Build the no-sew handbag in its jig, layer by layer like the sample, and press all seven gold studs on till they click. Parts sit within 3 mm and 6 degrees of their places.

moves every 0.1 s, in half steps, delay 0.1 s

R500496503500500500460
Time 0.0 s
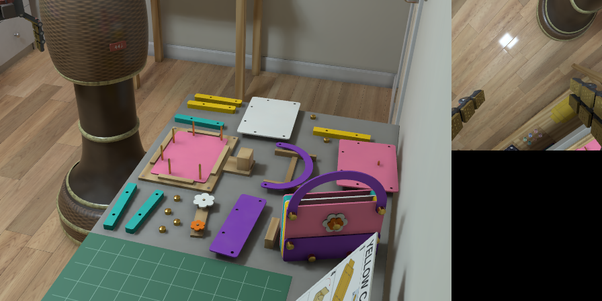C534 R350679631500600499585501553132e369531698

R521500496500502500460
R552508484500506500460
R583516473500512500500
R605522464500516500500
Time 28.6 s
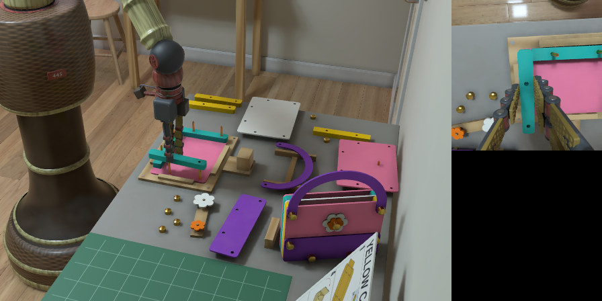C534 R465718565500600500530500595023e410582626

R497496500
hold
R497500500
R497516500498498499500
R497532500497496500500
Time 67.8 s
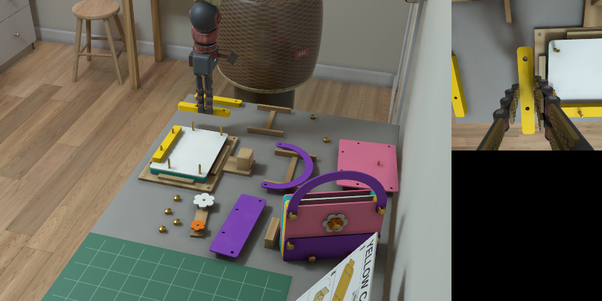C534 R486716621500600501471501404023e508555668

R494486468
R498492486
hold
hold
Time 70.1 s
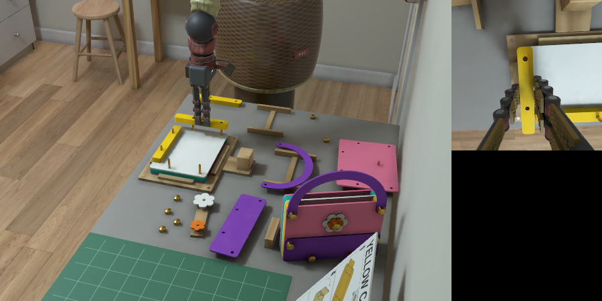C534 R484718610500600499470499405023e508561662

R502522504
R500518503
R500510503500500500500
R500506503
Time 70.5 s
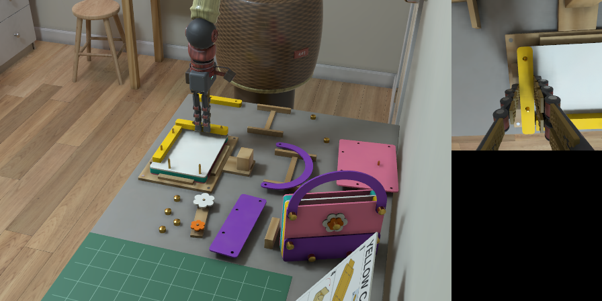C534 R484723610501600499470500405023e507564661

hold
hold
hold
R502496501500500500519
hold
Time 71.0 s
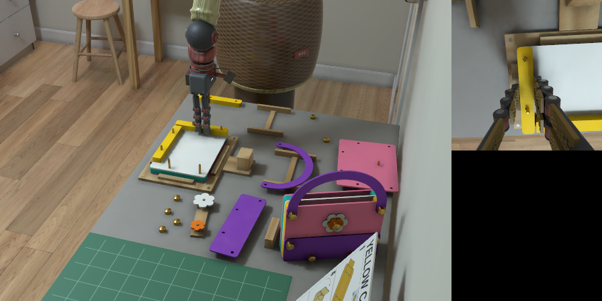C534 R484724610501600499470500405023e506565660

hold
hold
hold
hold
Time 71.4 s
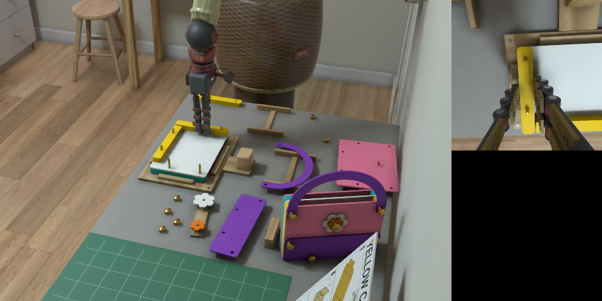C534 R484724610501600500470500405026e507565660

hold
hold
R501482506
R501456508
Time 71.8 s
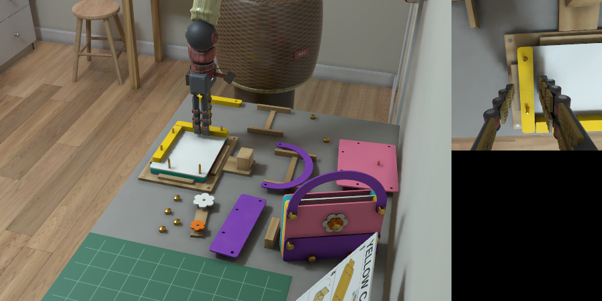C534 R484724610501600500470500405042e507565660

R505438526
R512436557
R517452583
R520476599
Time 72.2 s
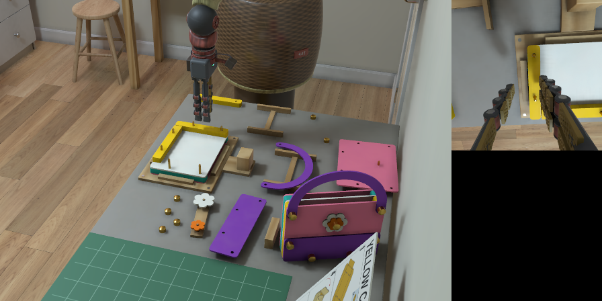C534 R486714616500600499470499405043e509555667

R523496605
R523508605503500500500
R522516603
R522520603
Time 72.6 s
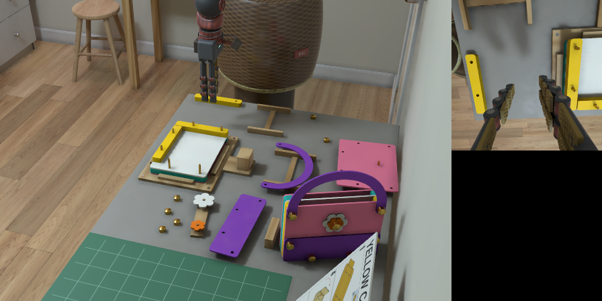C534 R490712637500600499470499405043e510548677

R521520601502498501500
R521520594
R517518576
R512512554
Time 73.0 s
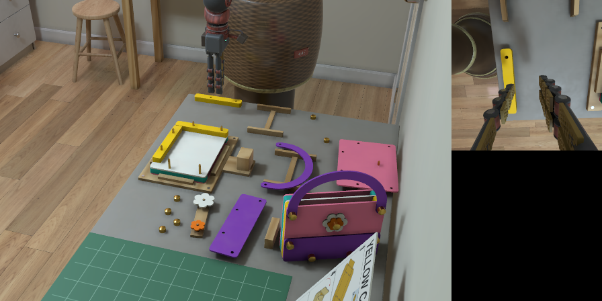C534 R495717659500600500471500404043e509547683

R507506533
R503502515
hold
hold
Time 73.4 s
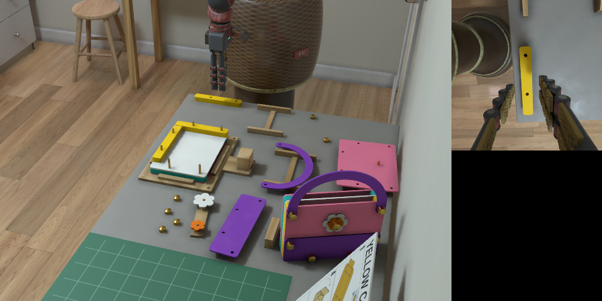C534 R496719666500600500471500404043e508548684

hold
R500518503
R500538503
R500550503
